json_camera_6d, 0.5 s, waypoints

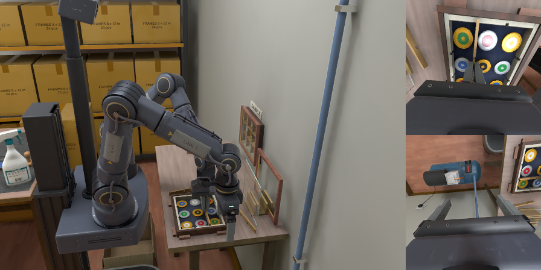R 66 266 1012, -1 90 43, -18 -42 89, 110. L 9 287 1336, -2 89 45, -98 7 -18, 4. Base. Camera 876, 1 -90 -43
{"right": {"position": [0.066, 0.266, 1.012], "rotation": [-0.983, 0.065, -0.170, -0.182, -0.424, 0.887], "gripper": 0.110}, "left": {"position": [0.009, 0.287, 1.336], "rotation": [0.187, 0.442, -0.877, -0.982, 0.069, -0.175], "gripper": 0.004}, "base": [0.000, 0.000, 0.000]}

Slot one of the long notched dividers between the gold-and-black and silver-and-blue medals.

{"right": {"position": [0.066, 0.266, 1.013], "rotation": [-0.983, 0.066, -0.170, -0.182, -0.423, 0.887], "gripper": 0.110}, "left": {"position": [0.010, 0.298, 1.342], "rotation": [0.187, 0.431, -0.883, -0.982, 0.067, -0.175], "gripper": 0.000}, "base": [0.000, 0.000, 0.000]}
